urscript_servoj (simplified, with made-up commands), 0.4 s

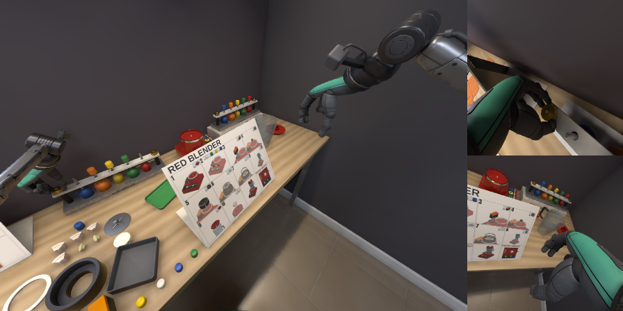R joints 85 61 -57 111 76 -84 31, 497 -218 366, -1 1 -100, 97 26 -1, 63, tips 15 7 125, 24 85 125, 6 85 125, -10 40 66, -22 39 59. L joints 52 52 -31 48 19 -89 89, 485 664 110, 1 0 -100, 26 -97 0, 29, tips 15 -25 125, 24 -68 126, 7 -69 125, -10 -40 66, -22 -39 59. Torso joints 324. Base. Head 0 36. Camera 110 0 572, 78 0 -63, 0 -100 0
right: servoj([1.4844, 1.0722, -1.0024, 1.9290, 1.3340, -1.4645, 0.5473])
right: rq_move(88)
right: set_thumb([0.015, 0.007, 0.125])
right: set_index([0.024, 0.085, 0.125])
right: set_middle([0.006, 0.085, 0.125])
right: set_ring([-0.010, 0.040, 0.066])
right: set_little([-0.022, 0.039, 0.059])
left: servoj([0.9048, 0.9031, -0.5427, 0.8376, 0.3367, -1.5465, 1.5473])
left: rq_move(178)
left: set_thumb([0.015, -0.025, 0.125])
left: set_index([0.024, -0.068, 0.126])
left: set_middle([0.007, -0.069, 0.125])
left: set_ring([-0.010, -0.040, 0.066])
left: set_little([-0.022, -0.039, 0.059])
set_torso([0.324])
set_base([0.000, 0.000, 0.0000])
set_head([0.0001, 0.6290])

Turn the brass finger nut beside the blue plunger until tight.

right: servoj([1.4847, 1.0725, -1.0022, 1.9302, 1.3341, -1.4649, 0.5480])
right: set_little([-0.021, 0.039, 0.059])
left: servoj([0.9035, 0.9043, -0.5420, 0.8393, 0.3376, -1.5464, 1.5468])
left: rq_move(233)
left: set_thumb([0.016, -0.040, 0.121])
left: set_index([0.023, -0.060, 0.124])
left: set_middle([0.006, -0.063, 0.123])
left: set_ring([-0.010, -0.040, 0.063])
left: set_little([-0.021, -0.039, 0.056])
set_base([0.000, 0.000, 0.0004])
set_head([-0.0026, 0.6261])
